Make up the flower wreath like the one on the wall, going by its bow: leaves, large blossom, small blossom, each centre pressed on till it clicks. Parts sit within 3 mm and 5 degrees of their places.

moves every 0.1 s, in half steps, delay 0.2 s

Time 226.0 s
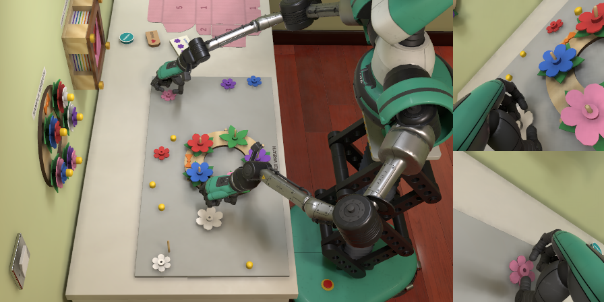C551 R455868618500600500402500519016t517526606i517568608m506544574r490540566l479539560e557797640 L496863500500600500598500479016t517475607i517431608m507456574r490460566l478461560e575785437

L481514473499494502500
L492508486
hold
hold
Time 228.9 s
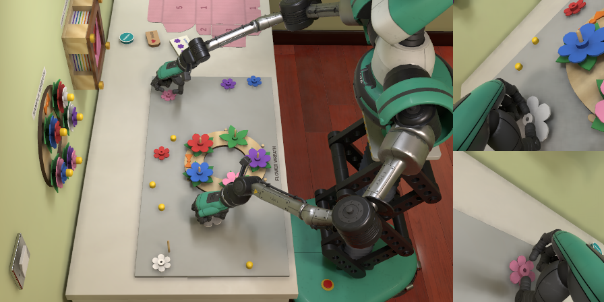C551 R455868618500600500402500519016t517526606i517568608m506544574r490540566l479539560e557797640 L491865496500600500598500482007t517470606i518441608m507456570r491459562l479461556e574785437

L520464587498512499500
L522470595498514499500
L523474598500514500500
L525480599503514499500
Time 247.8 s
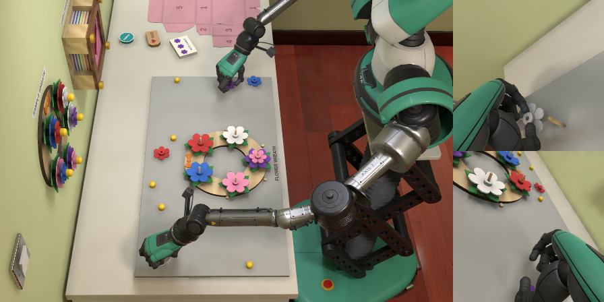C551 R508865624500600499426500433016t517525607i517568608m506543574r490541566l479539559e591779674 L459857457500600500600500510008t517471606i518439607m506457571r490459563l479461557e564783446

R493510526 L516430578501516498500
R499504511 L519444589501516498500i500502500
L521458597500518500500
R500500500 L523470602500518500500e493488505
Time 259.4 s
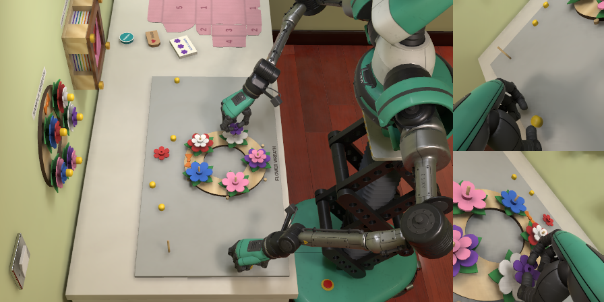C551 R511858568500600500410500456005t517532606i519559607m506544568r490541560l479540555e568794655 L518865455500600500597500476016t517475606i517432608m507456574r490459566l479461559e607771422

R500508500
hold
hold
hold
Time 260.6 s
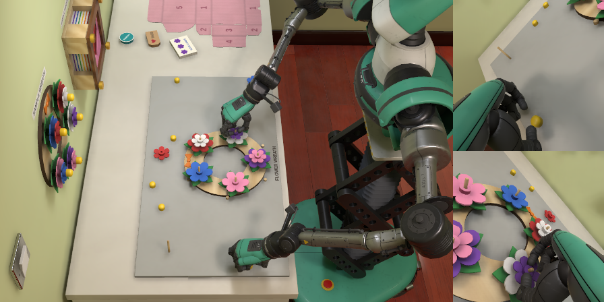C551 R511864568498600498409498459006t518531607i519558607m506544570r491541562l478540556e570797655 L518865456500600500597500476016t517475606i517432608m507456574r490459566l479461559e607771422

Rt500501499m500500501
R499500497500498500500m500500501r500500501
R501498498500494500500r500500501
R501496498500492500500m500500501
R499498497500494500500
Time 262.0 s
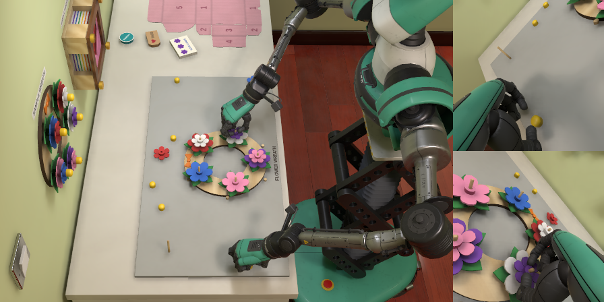C551 R511863568498600498412497452005t518531606i519558607m506543572r490540564l479539558e569795656 L518865455500600500597500476016t517475606i517432608m507456574r490459566l479461559e607771422

Ri500497499r500500497l501501498
R500498500m500501498r500501498l501501498
Rr500501498
R500500500l500500499
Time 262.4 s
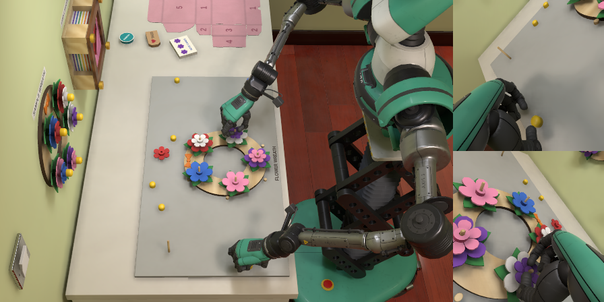C551 R511862568499600497416497445004t518532607i518558608m506543569r490541561l479540555e569793657 L518865455500600500597500476016t517475606i517432608m507456574r490459566l479461559e607771422

R500504500499498502500t499501499i500498499
R502508501498498503500r500500501l500499501
R502508501496498503500i500499499m500500501
R500506500496498503500t499500499m500499502r500500502
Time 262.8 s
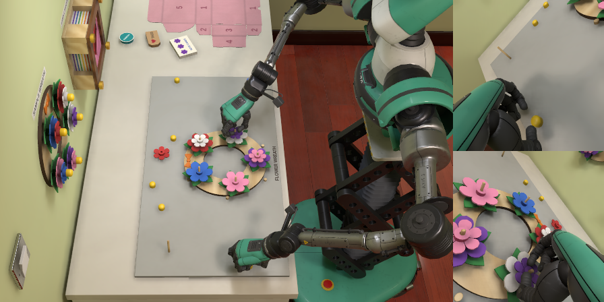C551 R511863568497600497417496445005t518532607i518558608m506544568r490541560l478540555e570794657 L518865455500600500597500476016t517475606i517432608m507456574r490459566l479461559e607771422

Rl500500501
Rm500500502r500500502
Rl501500501
Rl501500501
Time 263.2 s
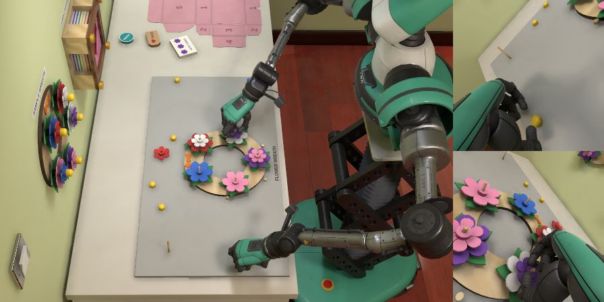C551 R511864568496600495418494444005t518532606i518558608m506543570r490541562l478540556e570794657 L518865455500600500597500476016t517475606i517432608m507456574r490459566l479461559e607771422

Rm500500501
Ri500499500
Ri500499500
R500502500t500499500i500501500m500500499
Rt500498500i500502500
R500498500t500497501i500503500
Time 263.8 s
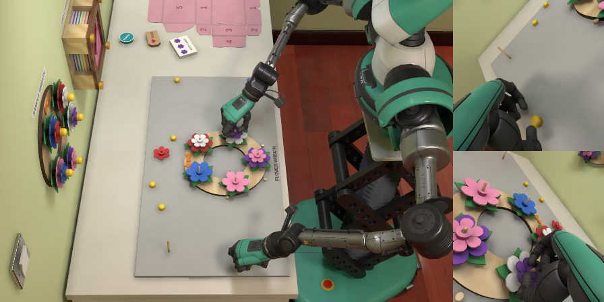C551 R511864568496600495417494444005t518531606i518558608m506543571r490541563l479540557e570794657 L518865455500600500597500476016t517475606i517432608m507456574r490459566l479461559e607771422

R500482500501500498500t500497500i500503500
R501464503503500499500t499494501i499507500m500500501
R507460524504504497500i499507500m500500503r500499501l500500501
R513468551504508497500t500498500i499506500r500500502l500500502
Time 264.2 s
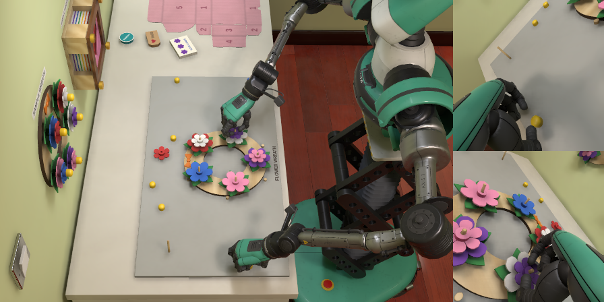C551 R511860568497600496417495444011t518527606i518562608m506543570r490541563l479540557e570792658 L518865455500600500597500476016t517475606i517432608m507456574r490459566l479461559e607771422

R517482576504512497500m500500503r500500502
R522498592502516497500t500501500r500500502
R523510598502518497500l500499501
R523514598504518497500
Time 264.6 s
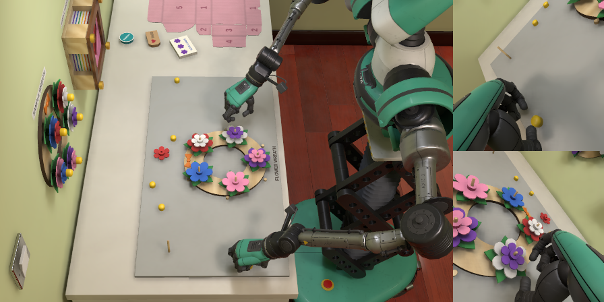C551 R515856583498600498413498451016t517525606i517568608m506543574r490541565l479540559e579787667 L518865455500600500597500476016t517475606i517432608m507456574r490459566l479461559e607771422

R521514597504518497500
R521516597501518498500
R523518598500516500500
R523520598500516500500
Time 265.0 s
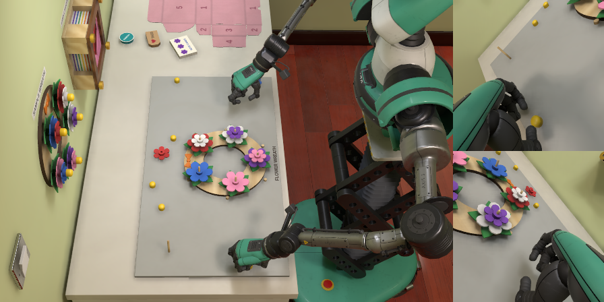C551 R520859604500600500407500464016t517525607i517568608m506543574r490540566l479539560e593780674 L518865455500600500597500476016t517475606i517432608m507456574r490459566l479461559e607771422

R524522596501518498500
R522522595501518498500
R519522584500516500500
R516520571500514500500
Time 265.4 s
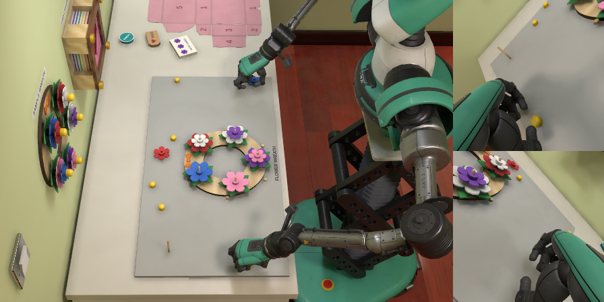C551 R526863624500600500403500476016t517525607i517568608m506543574r490540566l479539560e605772678 L518865455500600500597500476016t517475606i517432608m507456574r490459566l479461559e607771422

R510518552500510500500
R508514534500506500500
R505508516
R502504505
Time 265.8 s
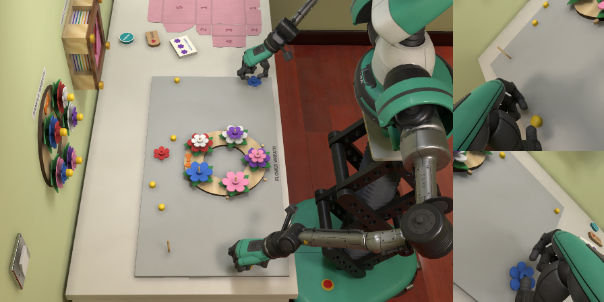C551 R528867636500600499401500483016t517525607i517568608m506543574r490540566l479539560e609768679 L518865455500600500597500476016t517475606i517432608m507456574r490459566l479461559e607771422

hold
hold
R502510497t500503500i500497500
R503522495502502501500t500505500i500495500
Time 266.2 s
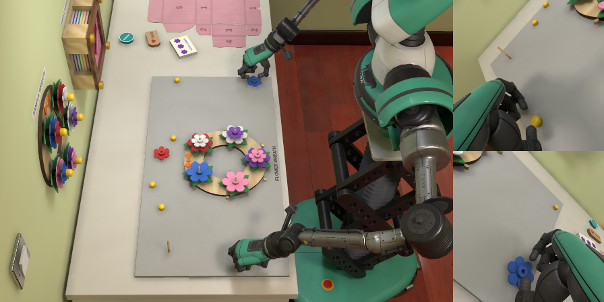C551 R529868637500600500401500484016t517525607i517568608m506543574r490540566l479539560e609768679 L518865455500600500597500476016t517475606i517432608m507456574r490459566l479461559e607771422

R502520497
R500510500i501495500
R500504500i501495500
Rt501501500i501495500
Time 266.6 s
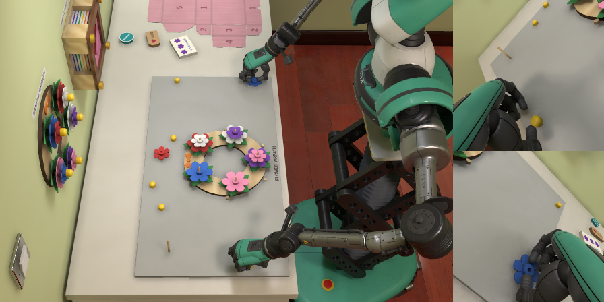C551 R529871636500600500401500484009t517530607i518563608m506543574r490540566l479539560e607770678 L518865455500600500597500476016t517475606i517432608m507456574r490459566l479461559e607771422

Rt500498500i500499500
Rt500499499i500500499m500500499r500500499l500500499
Rm500500498r500500498l500501498
Rt500501500i500498500
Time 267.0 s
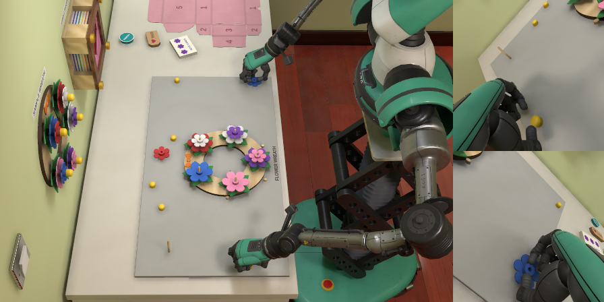C551 R529872636500600500401500484008t517529606i518561607m506543574r490540566l478539559e607770678 L518865455500600500597500476016t517475606i517432608m507456574r490459566l479461559e607771422

Rm500500498r500500498
Rl501500499
hold
Rt500501499m500500499
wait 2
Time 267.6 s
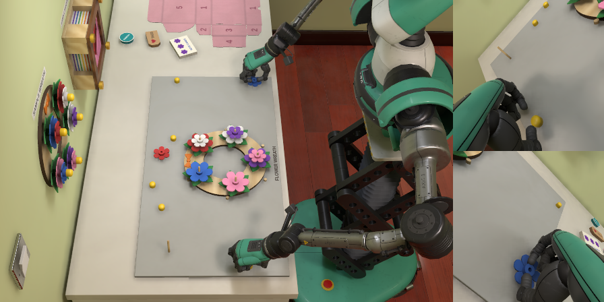C551 R529872636500600500401500484007t517530606i518560608m506543571r490540563l479540557e607771678 L518865455500600500597500476016t517475606i517432608m507456574r490459566l479461559e607771422

R500492496
R500482488
R495474472500498500500
R492470452500494500500
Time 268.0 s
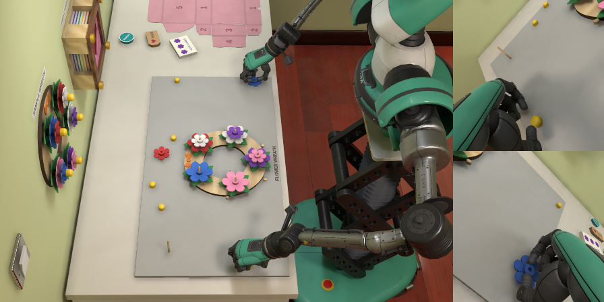C551 R529870635500600500401500484007t517530606i518560608m506543571r490540563l479540557e608770678 L518865455500600500597500476016t517475606i517432608m507456574r490459566l479461559e607771422

R491470431500492500500
R488470415498492499500t500501500i500498499
R487470405498492499500
R487470401500490500500e447532484
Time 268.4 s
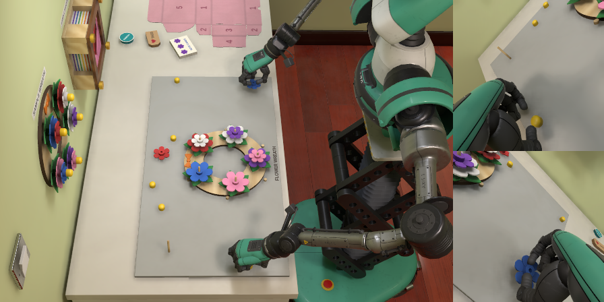C551 R527864621500600500402500480007t517530606i518560608m506543571r490540563l479540557e604773678 L518865455500600500597500476016t517475606i517432608m507456574r490459566l479461559e607771422

R486472398500490500500e438532479
R484474397500492500500e432536474
R486478398500492500500
R486478398500490500500
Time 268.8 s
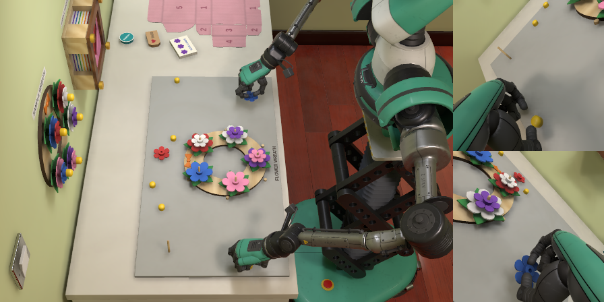C551 R523858600500600500404500473006t517531606i518560608m506543570r490540563l479540557e591780674 L518865455500600500597500476016t517475606i517432608m507456574r490459566l479461559e607771422

R484478397500490500500
R484480397500490500500
R484482397497490501500e429528439
R484482397497492501500
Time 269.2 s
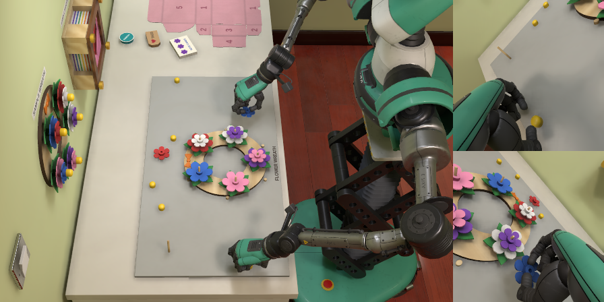C551 R520854578500600501406500466006t517531606i518560608m506543570r490540563l479540557e576789664 L518865455500600500597500476016t517475606i517432608m507456574r490459566l479461559e607771422

R487486396500492500500
R488488395500490500500
R487490396500490500500
R484492397500490500500e450510413
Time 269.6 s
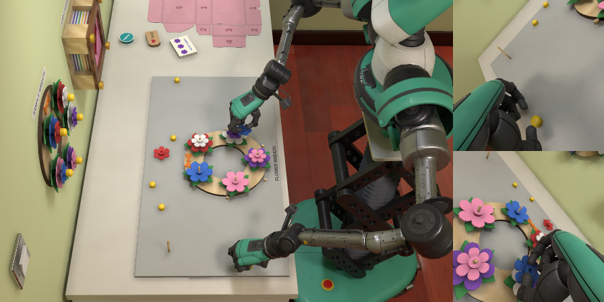C551 R516851556500600500408500460006t517531606i518560608m507543570r490540563l479540557e561795648 L518865455500600500597500476016t517475606i517432608m507456574r490459566l479461559e607771422

R485498395500492500500e456508411
R486504398499492502500e466510410
R490514412497492501500e478512421
R490520428497492501500
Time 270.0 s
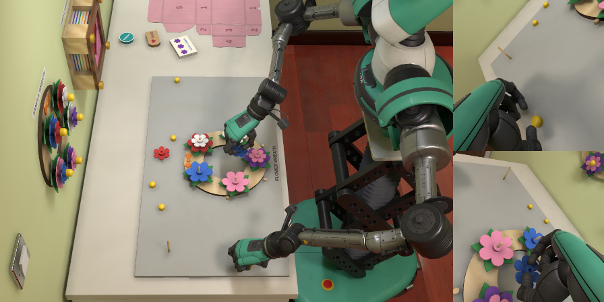C551 R512851533500600501411501454006t517531606i518560608m507543570r490540563l479540557e552797628 L518865455500600500597500476016t517475606i517432608m507456574r490459566l479461559e607771422

R493526455
R497528477500496500500
R499520493
hold
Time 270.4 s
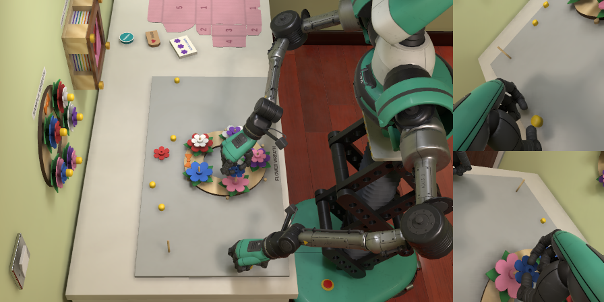C551 R511856522500600501413501450006t517531606i518560608m507543570r490540563l479540557e550799618 L518865455500600500597500476016t517475606i517432608m507456574r490459566l479461559e607771422

hold
hold
R498502499t500501499i501497498m500500499r500501499l500500499
R498506499t500502499m500500498r500501498
R498508499i501496498l500501498
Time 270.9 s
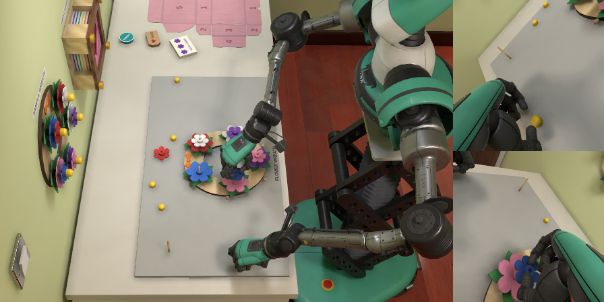C551 R511857522500600500414500449006t517531606i518560608m507543570r490540563l479540557e550800618 L518865455500600500597500476016t517475606i517432608m507456574r490459566l479461559e607771422

R500508500r499500498
R500510500
R500510500
hold
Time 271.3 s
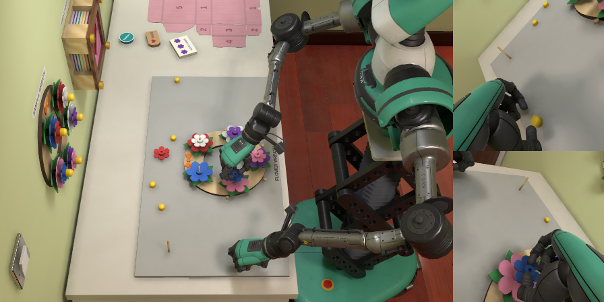C551 R510858522500600500414500449005t518532606i519560608m507543569r490541561l479540555e550801617 L518865455500600500597500476016t517475606i517432608m507456574r490459566l479461559e607771422

R501508503
hold
hold
R501496503
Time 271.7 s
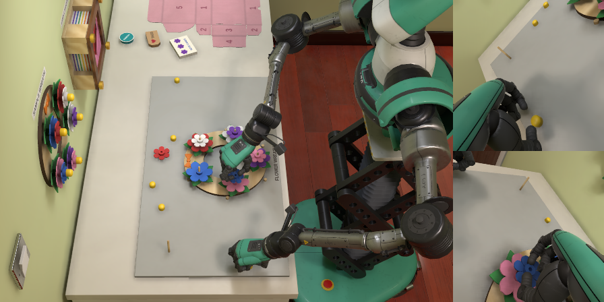C551 R510859522500600500414500449005t518532606i519560608m507543569r490541561l478541555e551801617 L518865455500600500597500476016t517475606i517432608m507456574r490459566l479461559e607771422

R501490503m500500499
R499488502
Rl500500499
hold
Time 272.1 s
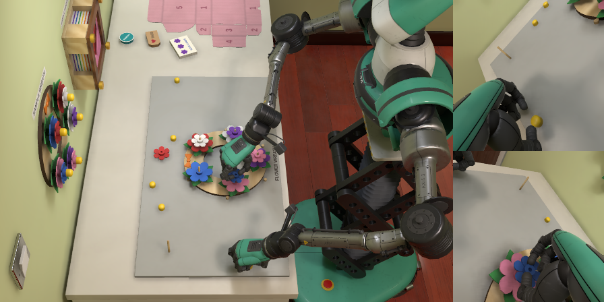C551 R510858522500600500414500450005t518532606i519560608m507543568r490541561l478541555e550800618 L518865455500600500597500476016t517475606i517432608m507456574r490459566l479461559e607771422

hold
R500498500489502499500
R502500501480504498500
R501502503485504498500
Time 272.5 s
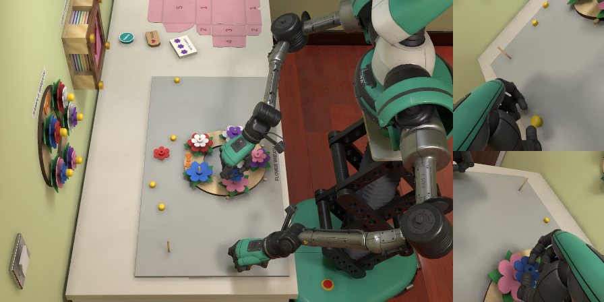C551 R510857522500600500414500450005t518532606i519559608m507543568r490541560l478541554e551801619 L518865455500600500597500476016t517475606i517432608m507456574r490459566l479461559e607771422

R499502502
R500504500
R500508500
R500510500
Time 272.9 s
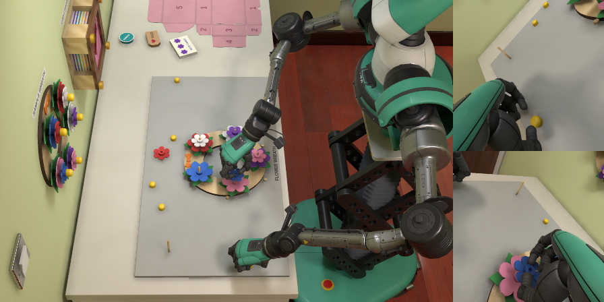C551 R511858522501600491413496452005t518532606i519559608m507543568r490541560l478541554e552803621 L518865456500600500597500476016t517475606i517432608m507456574r490459566l479461559e607771422

R500510500
hold
hold
R500500500
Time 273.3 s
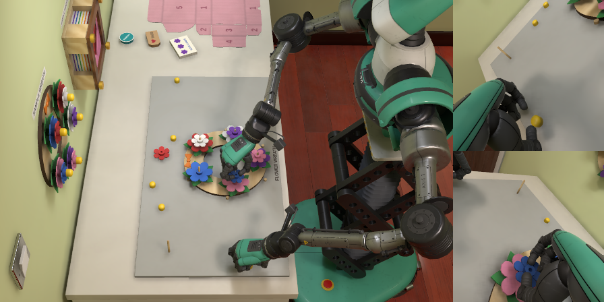C551 R511860522501600491413496451005t518532606i519559607m507543568r490541560l478541554e553803621 L518865455500600500597500476016t517475606i517432608m507456574r490459566l479461559e607771422

hold
R500502500
R500510500i500498499l501500500
R500518500t499500499m500500501l501500501
R498518499t499500500r500500501e501502498
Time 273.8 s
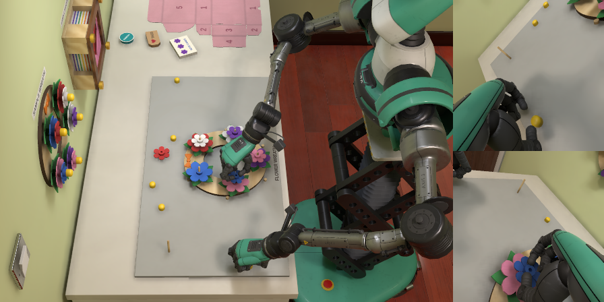C551 R511860522501600491413496452005t518532606i519559607m507543568r490541560l478541554e553804621 L518865455500600500597500476016t517475606i517432608m507456574r490459566l479461559e607771422

R498512499499500502500m500500502r500500502l500499502e499500497
R498506499i500499500m500500502
Rm500500502
Rt500501499m500500502r500500501l501500501
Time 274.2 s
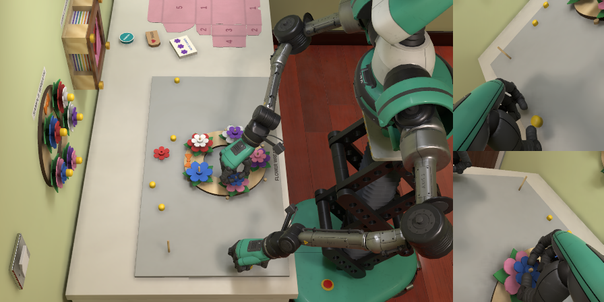C551 R511863522500600491413496452006t517531607i518559607m507543569r490541562l478540556e553804620 L518865455500600500597500476016t517475606i517432608m507456574r490459566l479461559e607771422

hold
Rr500500501l501500501
R500498500500504500500
R500496500500506500500
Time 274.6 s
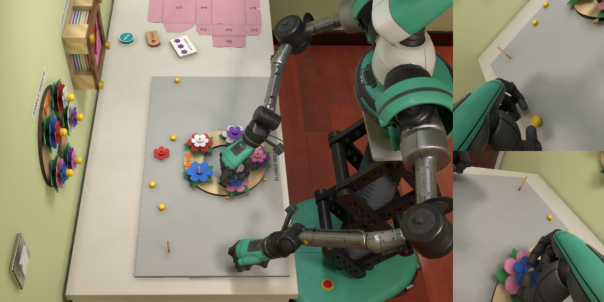C551 R511863522500600490413496452006t518531607i518559608m507543571r490541563l479540557e553804620 L518865455500600500597500476016t517475606i517432608m507456574r490459566l479461559e607771422

R502496501499506497500m500500501
R502498501499504497500
R500502500500502500500
R500504500r500500501
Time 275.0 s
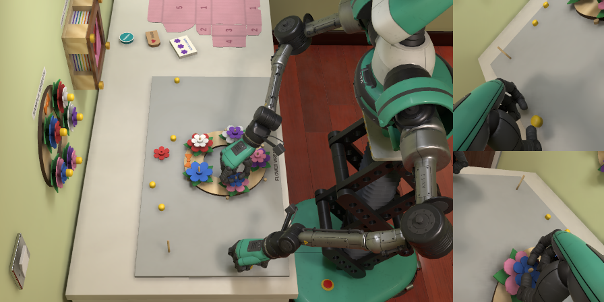C551 R511863522501600490411496455006t518531607i518560608m507543572r490541563l479540557e554805620 L518865455500600500597500476016t517475606i517432608m507456574r490459566l479461559e607771422

hold
R500502500
hold
hold
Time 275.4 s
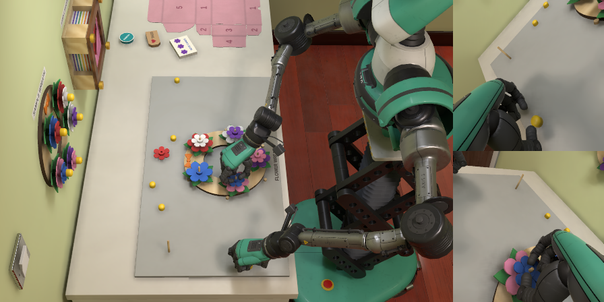C551 R511863522500600490411496455006t518531607i518560608m507543572r490541564l479540557e554805620 L518865455500600500597500476016t517475606i517432608m507456574r490459566l479461559e607771422

Ri500499500
R500502500t500500501i500499500
Rt500499500i500501500
R500498500t500498500i500502500
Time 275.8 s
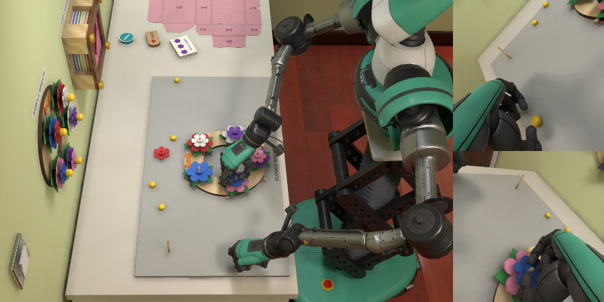C551 R511863522500600490411496455006t518531607i518560608m507543572r490541564l479540557e554805620 L518865455500600500597500476016t517475606i517432608m507456574r490459566l479461559e607771422

R500482500503500499500t500497500i500503500
R497462501504500500500t500496500i500503500
R491448504506502501500t499495500i499507499m500500501r500500501l500500501
R476448514507504499500t499497500
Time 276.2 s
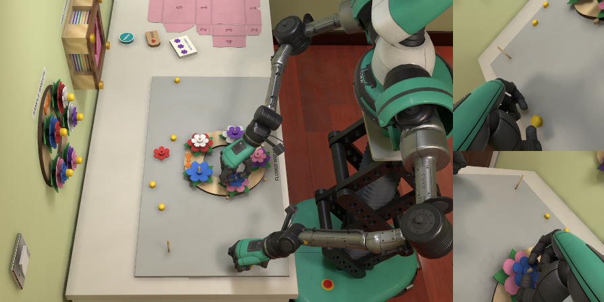C551 R510860522500600492411497455010t518528607i518563608m507543572r490541564l479540558e553804620 L518865455500600500597500476016t517475606i517432608m507456574r490459566l479461559e607771422

R449466529507510499500m500500502l500500501e486472501
R426492541507514499500r500500501l500500501e487478502
R415510546507516499500e492486498 L500500500
R414516548506518501500e494492494
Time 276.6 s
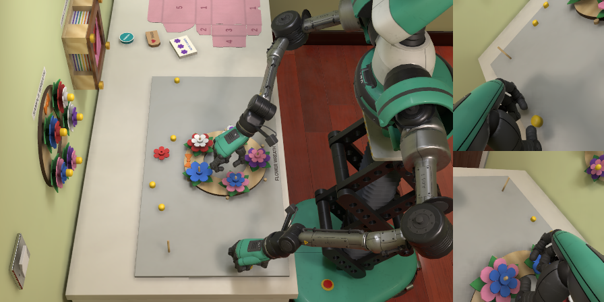C551 R501853528500600497408499461016t517525607i517569607m507543574r490541565l478539559e550798620 L518865455500600500597500476016t517475606i517432608m507456574r490459566l479461559e607771422

R414518548503518502500e495492493
R415522549500518500500
R416522547500518500500
R418524548500518500500
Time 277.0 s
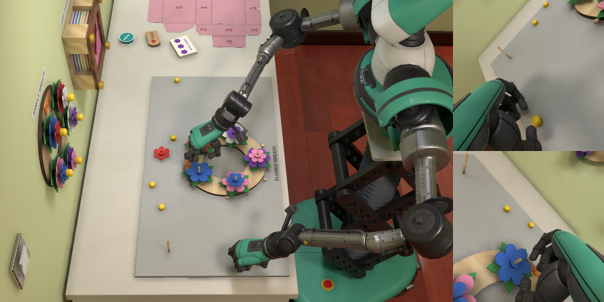C551 R482857538500600500404500474016t517525607i517569607m507543574r490541566l478539559e549797618 L518865455500600500597500476016t517475606i517432608m507456574r490459566l479461559e607771422

R418526548499518502500
R420528545499516502500
R429526541500514500500
R440524533500514500500
